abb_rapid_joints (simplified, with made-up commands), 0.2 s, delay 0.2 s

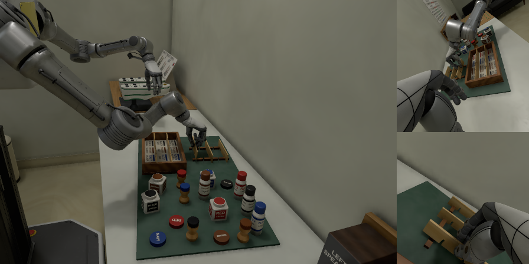R joints 43 19 -63 80 10 -73 77, 696 -48 65, 0 0 -100, 99 -14 0, 0, tips 17 42 135, 26 59 136, 7 58 136, -11 43 67. L joints 24 56 -20 111 84 -75 -34, 573 310 211, 0 0 -100, -34 94 0, 60, tips 12 -13 134, 26 -89 136, 7 -89 135, -11 -44 71. Torso joints 818. Base. Camera 310 -1050 636, 33 84 -43, 94 -34 7
T_ROB_R: MoveAbsJ [43.2,19.3,-62.7,79.6,10.4,-72.6,77.4], v10, fine, tool0;
T_ROB_R: g_MoveTo 0.0;
T_ROB_R: Set_thumb [17.2,42.5,134.7];
T_ROB_R: Set_index [25.8,58.6,135.5];
T_ROB_R: Set_middle [7.3,57.6,135.8];
T_ROB_R: Set_ring [-10.8,43.3,67.1];
T_ROB_L: MoveAbsJ [24.2,56.0,-19.7,110.6,83.9,-74.8,-33.5], v10, fine, tool0;
T_ROB_L: g_MoveTo 59.7;
T_ROB_L: Set_thumb [12.4,-13.0,133.7];
T_ROB_L: Set_index [25.6,-89.1,135.6];
T_ROB_L: Set_middle [6.9,-88.6,135.1];
T_ROB_L: Set_ring [-11.1,-43.9,71.5];
Set_torso [818.4];
Set_base [0.0,0.0,0.0];

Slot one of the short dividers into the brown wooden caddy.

T_ROB_R: MoveAbsJ [45.5,30.1,-64.6,96.8,20.6,-67.2,61.1], v400, fine, tool0;
T_ROB_R: g_MoveTo 0.2;
T_ROB_R: Set_thumb [18.4,54.8,130.6];
T_ROB_R: Set_index [24.9,54.0,133.9];
T_ROB_R: Set_middle [6.3,51.2,133.1];
T_ROB_R: Set_ring [-10.8,44.3,62.6];
T_ROB_L: g_MoveTo 59.8;
T_ROB_L: Set_thumb [12.7,-12.9,133.7];
T_ROB_L: Set_index [25.5,-89.4,135.3];
T_ROB_L: Set_middle [6.6,-88.9,134.8];
T_ROB_L: Set_ring [-11.1,-43.9,71.6];
Set_base [0.0,0.1,0.0];
